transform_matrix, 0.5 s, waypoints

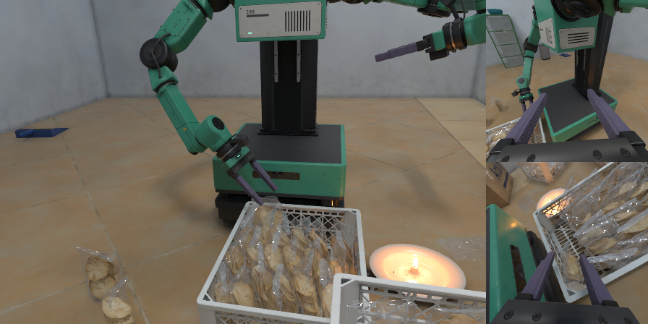R 306 -13 184, 8 66 -75, 80 -49 -35, 50. L 170 282 530, -41 -87 -29, -91 42 4, 80. Camera 1188 156 622, -90 -24 -36, -24 97 -5
right matrix: 0.596 0.799 0.081 0.306 0.569 -0.492 0.659 -0.013 0.566 -0.347 -0.747 0.184; gripper: 0.050
left matrix: -0.085 -0.908 -0.410 0.170 -0.276 0.416 -0.866 0.282 0.957 0.040 -0.286 0.530; gripper: 0.080

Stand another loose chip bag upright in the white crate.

right matrix: 0.720 0.639 0.271 0.347 0.399 -0.700 0.592 -0.049 0.568 -0.318 -0.759 0.247; gripper: 0.064
left matrix: -0.085 -0.908 -0.409 0.170 -0.278 0.416 -0.866 0.282 0.957 0.040 -0.288 0.530
